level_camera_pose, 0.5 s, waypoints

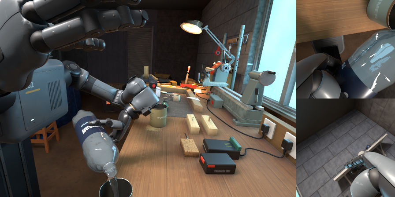R -53 -34 222, 81 -15 57, 46 -44 -77, 96, tips 17 -13 122, 29 106 124, 6 107 125, -18 107 121. L -170 271 485, -91 -1 -42, 4 -100 -7, 80, tips 17 -3 125, 29 -101 125, 6 -98 125, -17 -98 121. Camera 428, 1 27 96, 100 -4 0
R487491305581485557546456423096t500500500i500500500m500500500r500500500 L457568371409499458504400493080t500500500i500500500m500500500r500500500

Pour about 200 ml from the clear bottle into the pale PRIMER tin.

R487491306 L457567371409499458504400494065t500475499i499515503m500512500r500503500
